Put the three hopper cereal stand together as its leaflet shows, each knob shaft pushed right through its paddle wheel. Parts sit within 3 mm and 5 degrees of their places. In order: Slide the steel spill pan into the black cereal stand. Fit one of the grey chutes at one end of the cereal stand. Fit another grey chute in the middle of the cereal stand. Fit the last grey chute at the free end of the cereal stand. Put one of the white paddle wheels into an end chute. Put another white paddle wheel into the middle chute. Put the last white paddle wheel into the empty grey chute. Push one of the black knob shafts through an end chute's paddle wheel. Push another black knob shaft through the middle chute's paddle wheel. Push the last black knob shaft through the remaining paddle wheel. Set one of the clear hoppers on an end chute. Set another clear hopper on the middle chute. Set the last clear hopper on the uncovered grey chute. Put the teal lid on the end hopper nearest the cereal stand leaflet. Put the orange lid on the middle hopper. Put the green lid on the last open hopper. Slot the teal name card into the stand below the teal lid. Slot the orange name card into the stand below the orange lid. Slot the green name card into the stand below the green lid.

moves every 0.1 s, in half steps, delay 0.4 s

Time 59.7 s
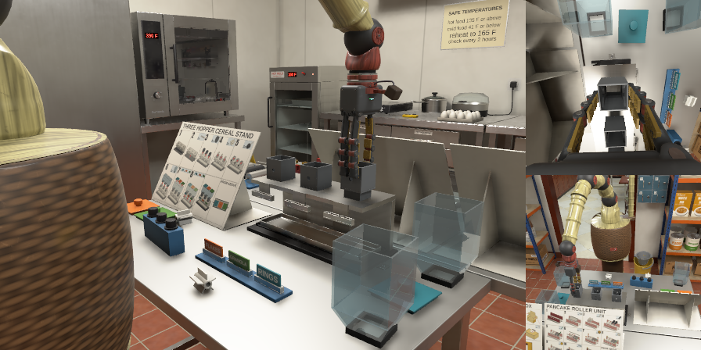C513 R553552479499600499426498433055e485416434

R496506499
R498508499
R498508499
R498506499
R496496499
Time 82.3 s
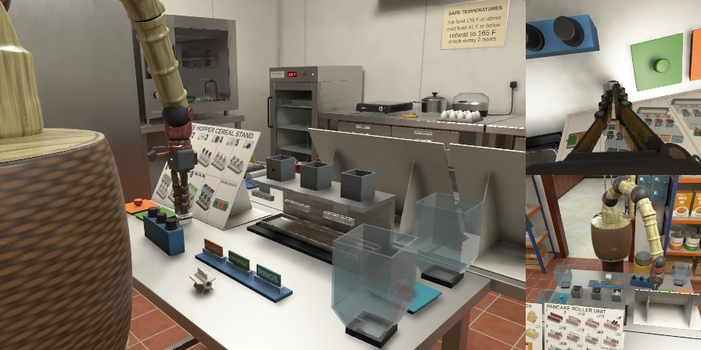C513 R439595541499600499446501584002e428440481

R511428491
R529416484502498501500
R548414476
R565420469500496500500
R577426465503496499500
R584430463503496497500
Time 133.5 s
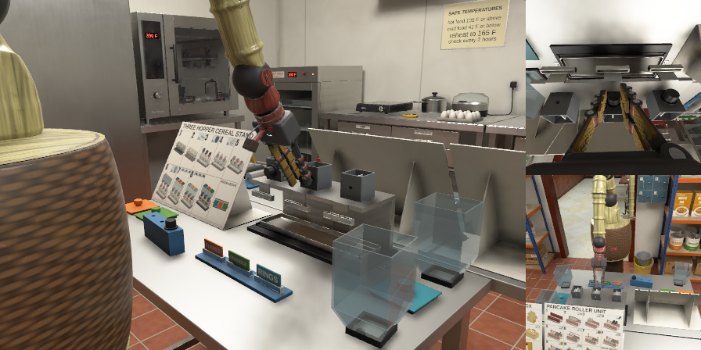C513 R521561492538585537430500571030e460408433

hold
hold
R499496497
hold
hold
R492492493
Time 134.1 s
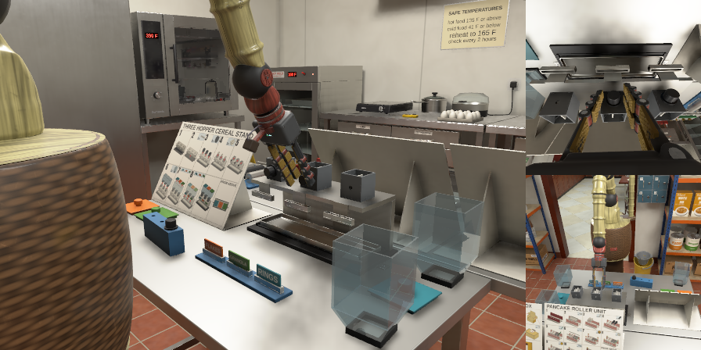C513 R521561492538585538430500571042e460408433

R486486487
R475476479500502500500
R469472473
R465468478498506499500
R461472485497510503500
R449488495497516514500
R436506502495522526500
R429518503493524538500
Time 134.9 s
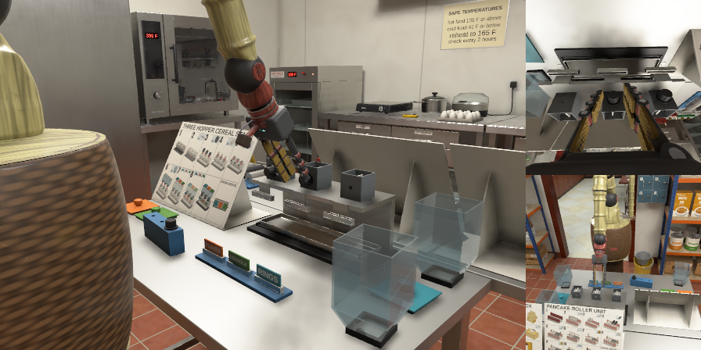C513 R517557488538585537431499572042e457404430

R429522503495522547500
R428522501498522550500
R426520500502522551500
R425518502503520552500
R429520505505520553500
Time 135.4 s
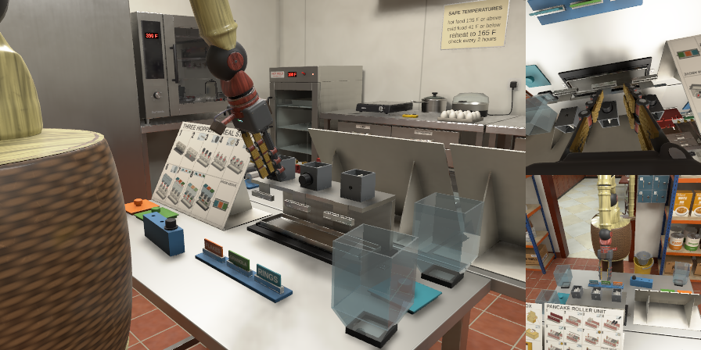C513 R502556487529591529443492582042e451399432

R430520506503520552500
R429522505501518553500
R427520503498518554500
R428520501494518555500
R430518501488516553500
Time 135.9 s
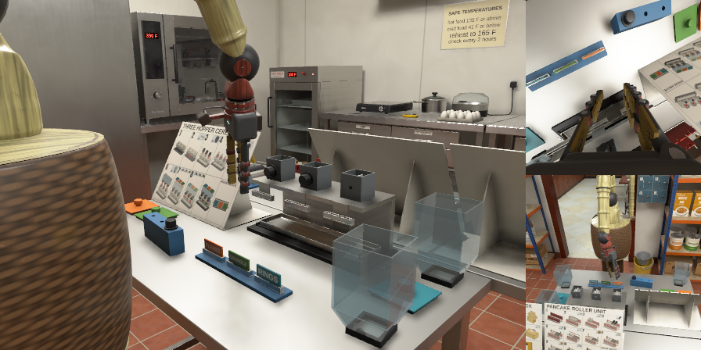C513 R483562488492596527468472591042e451406429

R430520501486512552500
R428520501483512551500
R428520501478510552500
R430518501475508549500
R434518501474506546500
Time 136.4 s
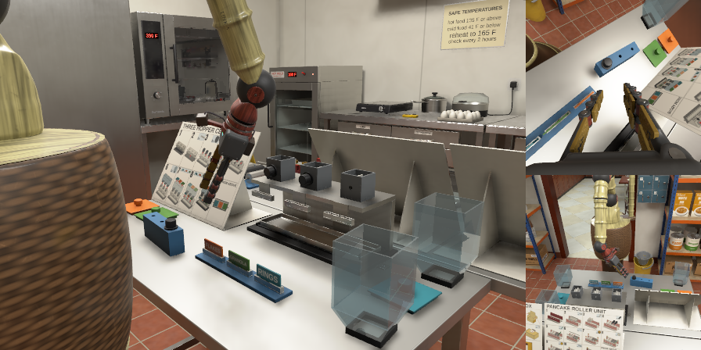C513 R465567490454584527499469595042e460417435

R449512500480504535500
R465508497485502525500
R482502496
R493500496498500506500
Re497514497
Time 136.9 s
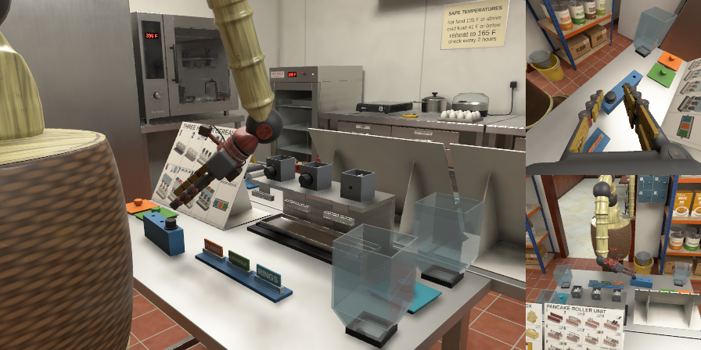C513 R447573491423562517516492598042e468435446

R501498498500500500500
hold
hold
R500502500
R502510501500500500497
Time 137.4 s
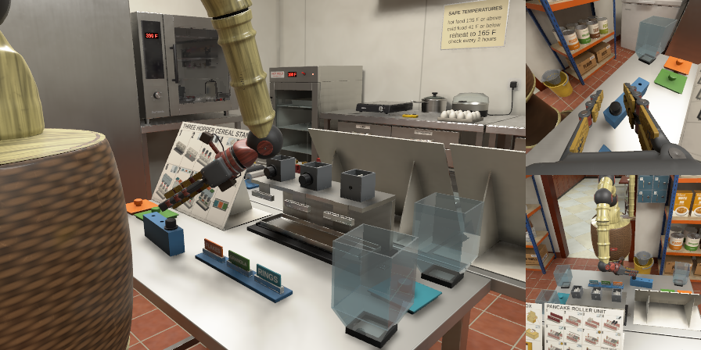C513 R443574491416553514517501599042e470442449

R502520501500498500500
R504528499
R504530501501498498500
R501528498
R499520497
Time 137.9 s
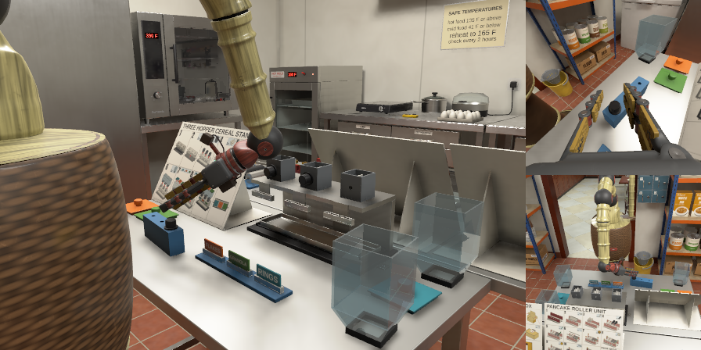C513 R443575492417554514517501599042e470443449

R499514497
hold
hold
hold
R499498497502500501476
